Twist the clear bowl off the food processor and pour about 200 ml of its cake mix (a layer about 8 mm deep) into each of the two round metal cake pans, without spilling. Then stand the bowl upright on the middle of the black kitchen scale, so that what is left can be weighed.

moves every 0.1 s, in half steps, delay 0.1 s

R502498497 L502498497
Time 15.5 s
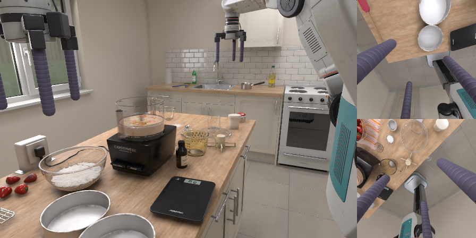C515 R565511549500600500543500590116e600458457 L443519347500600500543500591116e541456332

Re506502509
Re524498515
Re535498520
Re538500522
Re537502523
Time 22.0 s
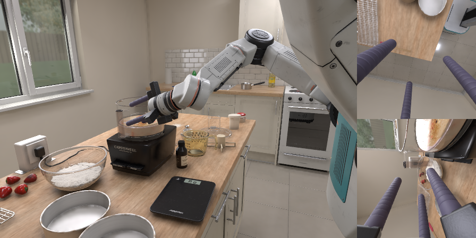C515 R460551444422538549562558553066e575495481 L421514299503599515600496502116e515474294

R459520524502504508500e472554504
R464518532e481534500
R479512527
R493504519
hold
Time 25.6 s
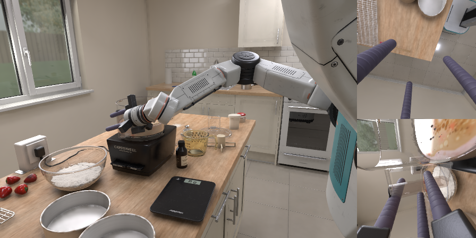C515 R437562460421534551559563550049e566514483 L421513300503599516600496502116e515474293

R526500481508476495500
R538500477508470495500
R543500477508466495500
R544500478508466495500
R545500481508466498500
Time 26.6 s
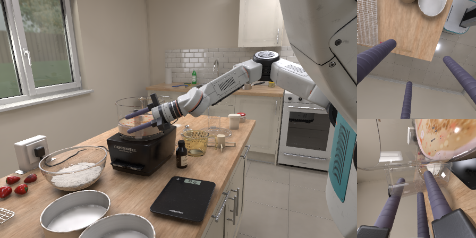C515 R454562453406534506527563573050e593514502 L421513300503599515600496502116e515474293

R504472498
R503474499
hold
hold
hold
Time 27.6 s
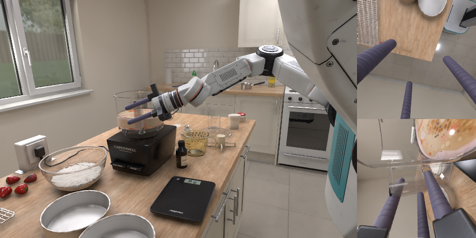C515 R455551453406535504526562574052e596508502 L421514300503599515600496502116e516473293

R534398488518478502500
R543422477515474502500
R547454463512472500500
R546478453508470498500
R541484453509472501500
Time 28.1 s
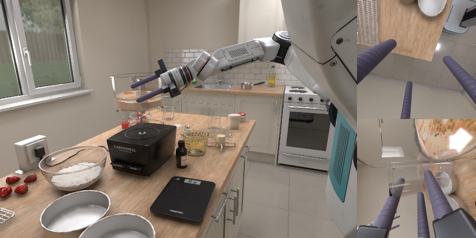C515 R464533446408536483510563577052e609496500 L421513300503599516600496502116e516473293

R533488462511478502500
R528488475512484503500
R523488482512486503500
R521488485513488506500e505482489
R518484486513488506500e505508508
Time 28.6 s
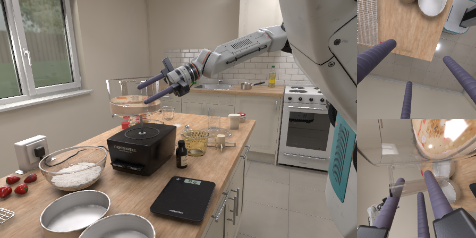C515 R471533437414538465499567575052e615484495 L421513300503599515600496502116e515474293

R520482491512488507500e504532524
R521482489509484508500e505542529
R522484488509484508500
R522484483509484508500
R528482475509480508500
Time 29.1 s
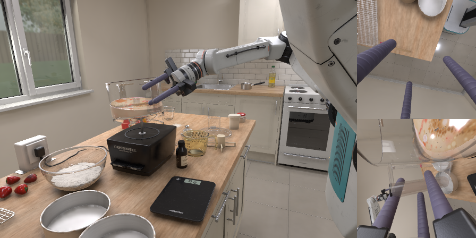C515 R476532432420539454492568572052e616495502 L421513300503599515600496502116e515473293

R533482466507474507500e494546520
R535484463506472506500
R535486463505472508500
R532488464505472508500
R531490462503470507500
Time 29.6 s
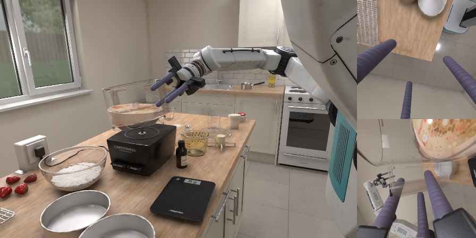C515 R484532423434540436480573566052e615510508 L421513300503599516600496502116e516473293

R529492461502472504500
R527494460502472504500
R523496460502472504500
R518498460501474503500
R517502458499474502500
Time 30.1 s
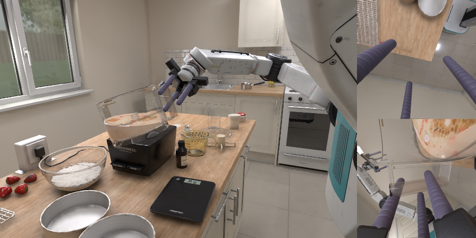C515 R492532412461540417470580553052e607516508 L421513300503599515600496502116e516473293

R515504457497474501500
R509508456497476498500e444520484
R505512454497478498500e442520480
R503514454498480496500e442514476
R500516455498480496500e440514472
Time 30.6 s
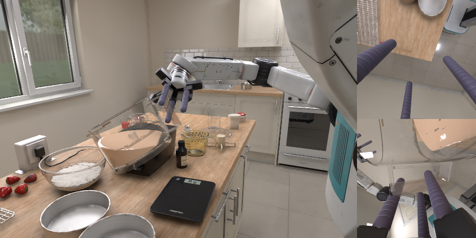C515 R494537399488538408472587540052e592520503 L421514300503599515600496502116e516473293

R498516458498482496500e443516471
R497514463497486498500
R497510470499488502500
R500508477501490503500
R501502484499494506500
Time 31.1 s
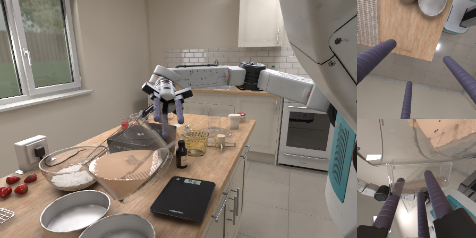C515 R493543389508536407480592534052e577523495 L421514300503599516600496502116e516473293

R501498491499498509500
hold
R503492502500500512500
hold
hold
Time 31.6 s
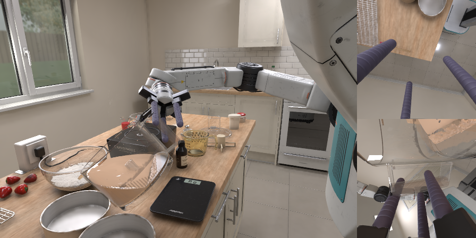C515 R492544387511535407482593533052e573523493 L421514300503599516600496502116e516473293

hold
hold
hold
hold
hold
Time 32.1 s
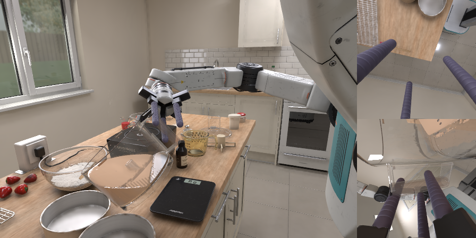C515 R492544387511535407482593533052e573523493 L421514300503599516600496502116e516473293

hold
hold
hold
hold
hold
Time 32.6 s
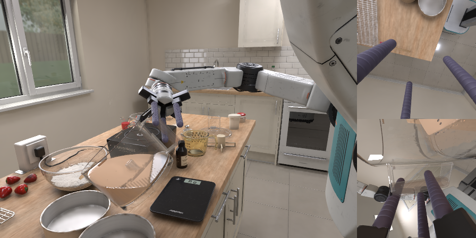C515 R492544387511535407482593533052e573523493 L421514300503599516600496502116e516473293

hold
hold
R500490504502500508500
R497486505503500507500
R495484504501500506500
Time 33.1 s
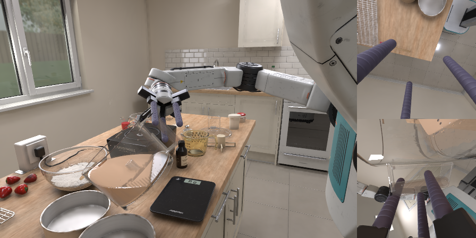C515 R492544387512535407484593533052e573523492 L421514300503599516600496502116e516473293

R493484503500500504500
R491484504502502501500
R492482502502502501500
R490482501499502502500
R489482503500502500500
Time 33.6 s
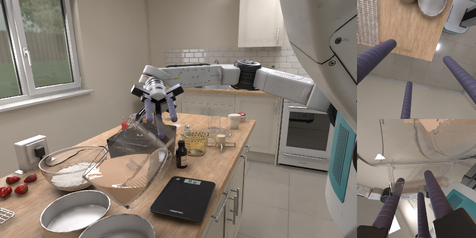C515 R489542387515535407493594534052e570521489 L421514300503599516600496502116e516473293

R489482503501502498500
R490484501500500500500
R491484504499500502500
R491486504499502502500
R493486503501502503500
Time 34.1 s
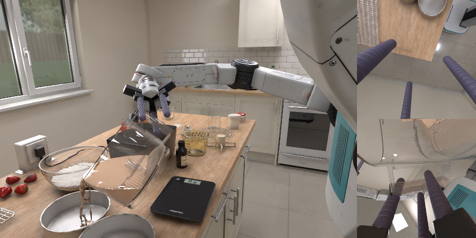C515 R485539387518533407503594534052e566520485 L421514300503599516600496502116e516473293

R496488502501500503500
hold
hold
hold
R503492502500500507500
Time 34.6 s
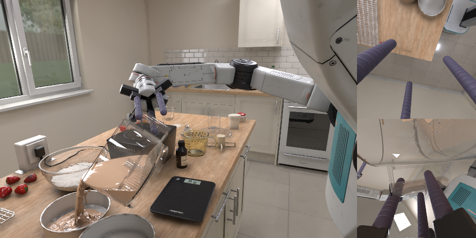C515 R484538387518533407506594534052e565519484 L421514300503599516600496502116e516473293

hold
hold
hold
hold
hold
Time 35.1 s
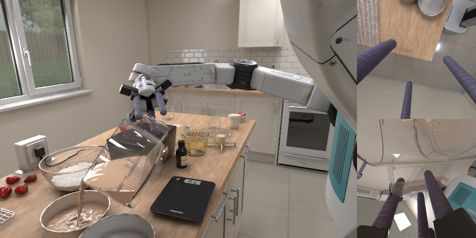C515 R484538387518533407506594534052e564519483 L421514300503599516600496502116e516473293

hold
hold
R506494501
R511496502500500512500
R515498502501500517500
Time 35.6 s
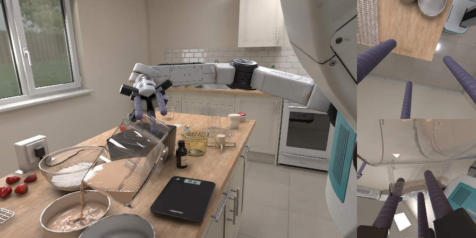C515 R484539387518533407506594534052e564519484 L421514300503599516600496502116e516473293

R520500503501500522500
R521502504501500522500
R521502504501500522500
R520502503501500522500
R515500502501498517500e508512510
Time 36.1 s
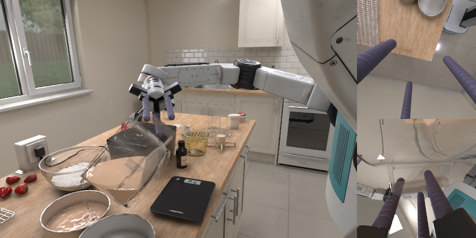C515 R488541387513535407493594534052e569520488 L421514300503599516600496502116e516473293

R511496502500498512500
hold
hold
R503494502501500510500
R504492500
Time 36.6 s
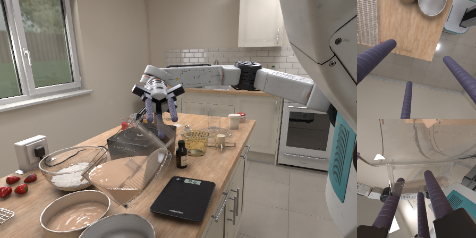C515 R490542387513535407490594534052e571521490 L421514300503599516600496502116e516473293

R508490498
R513486494
R522482488
R533478478
R545476467
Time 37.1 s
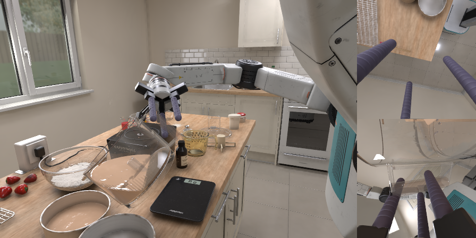C515 R493540385513535407490593534052e572520491 L421514300503599516600496502116e516473293

R553476460
R562480454
R568486448e517494511
R569492446e512496507
R568498448e512496507
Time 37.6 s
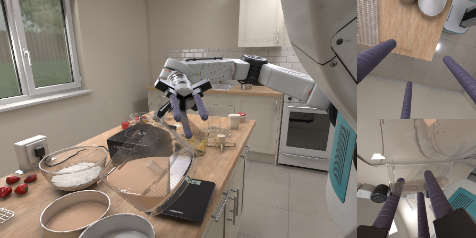C515 R508537371512535407490593534052e576516493 L421514299503599516600496502116e516473293

R563504452
R557508458
R547510466
R536510476
R525506487
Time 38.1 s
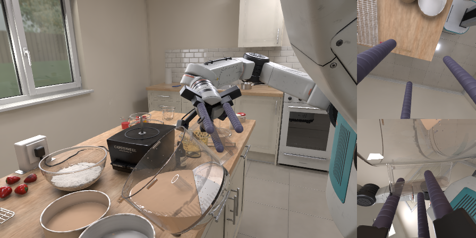C515 R523540359513535407490593534052e578515494 L421514299503599516600496502116e515474293

R516502493
hold
hold
hold
hold
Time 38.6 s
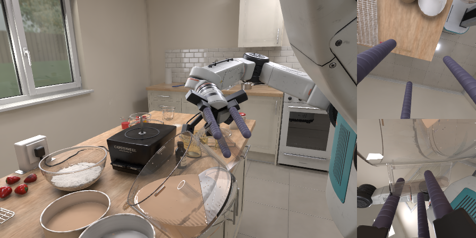C515 R525542357513535407490593534052e578515494 L421514300503599516600496502116e515474293

hold
hold
hold
hold
hold
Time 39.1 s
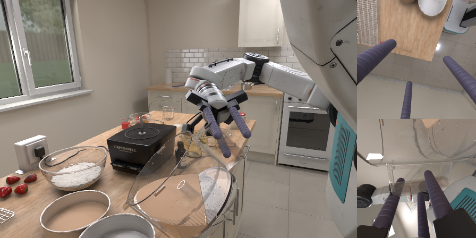C515 R525542357513535407490593534052e578515494 L421514300503599516600496502116e515474293

hold
hold
hold
R501492503500500507500
R496490502502500504500
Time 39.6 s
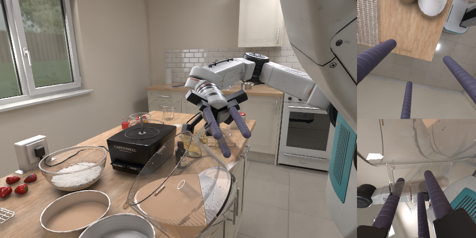C515 R525542357513535407490593534052e578515494 L421514300503599516600496502116e515474293

R493488503502500501500
R492488502500500500500
R490488501501502498500
R487486501501502498500
R486486503499502497500
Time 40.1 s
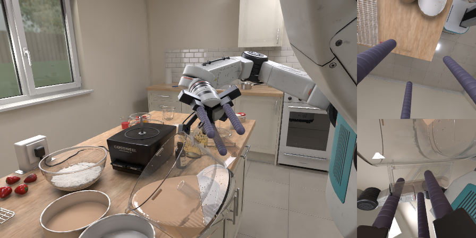C515 R522540357516535408499593536052e576513492 L421514300503599516600496502116e515474293

R486488503499502497500
R487490501500502496500
R487488501500502496500
R489488503499500497500
R489488503499500497500
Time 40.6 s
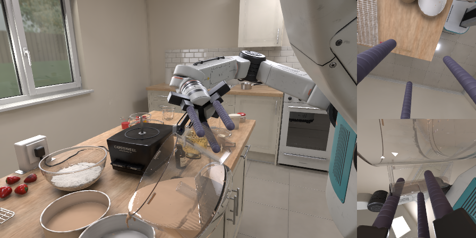C515 R518539357519533408511593535052e573513489 L421514300503599516600496502116e515474293

R492490502501500498500
R492492502500500500500
hold
hold
hold
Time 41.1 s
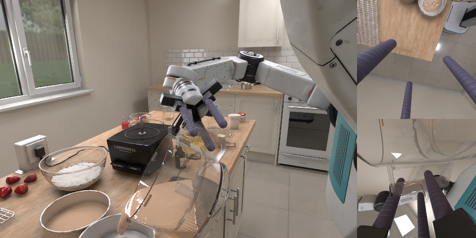C515 R515538357521532408516592535052e570513487 L421514299503599516600496502116e515473293

hold
hold
hold
hold
hold
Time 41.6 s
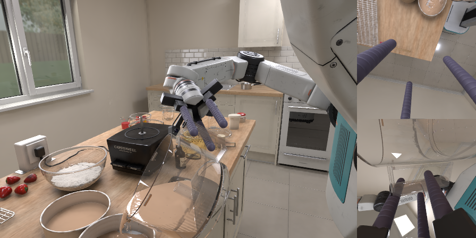C515 R515538357521532408515592535052e571513487 L421514300503599516600496502116e515473293

hold
hold
hold
hold
hold
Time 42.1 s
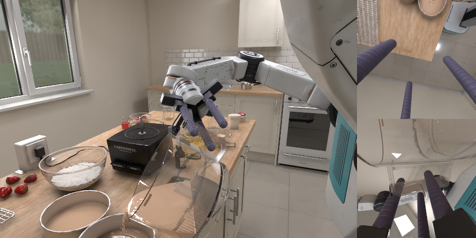C515 R515538357521532408515592535052e571513487 L421514300503599516600496502116e515474293

hold
hold
hold
R511496502501500510500
R518498502500500514500e508506510
